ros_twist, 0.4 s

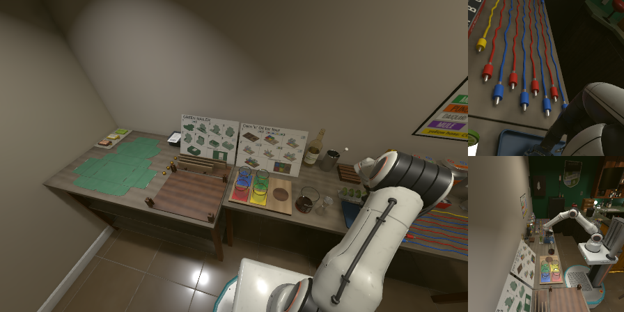R 564 -419 44, 0 0 -100, -44 -90 0, 20, tips 21 36 176, 22 92 177, 9 62 100, -14 57 89, -30 56 80. Base. Camera 22 174 817, 70 17 -69, 24 -97 0

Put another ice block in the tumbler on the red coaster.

twist: {linear: {x: 0.003, y: 0.038, z: 0.138}, angular: {x: -0.02, y: -0.01, z: 0.00}}
gripper: {position: 0.004}
thumb: {thumb_x: 0.000, thumb_y: 0.000, thumb_z: 0.000}
index: {index_x: 0.000, index_y: 0.000, index_z: 0.000}
middle: {middle_x: 0.000, middle_y: -0.001, middle_z: -0.013}
ring: {ring_x: -0.002, ring_y: 0.002, ring_z: -0.011}
little: {little_x: -0.002, little_y: 0.002, little_z: -0.006}
cmd_vel: {linear: {x: 0.000, y: 0.000}, angular: {z: 0.000}}
